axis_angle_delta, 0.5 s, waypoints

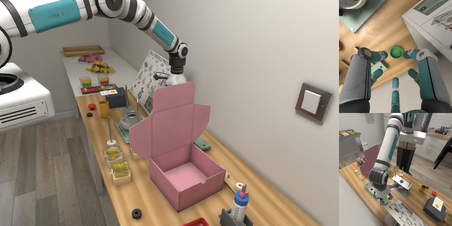R 757 43 122, -1 0 -100, 95 -31 -1, 68, tips 0 -42 146, 40 -13 147, 24 34 147, -24 34 147, -40 -13 147. Base. Camera 1 -688 606, 62 63 -46, 72 -69 3

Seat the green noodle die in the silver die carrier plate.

position: 0.3 0.2 -10.5; rotation: -0.19 -0.98 -0.04 0.4; gripper: 6.9; index: 0.0 0.0 0.0; middle: 0.0 0.0 0.0; ring: 0.0 0.0 0.0; little: 0.0 0.0 0.0
base: 0.0 0.0 0.0
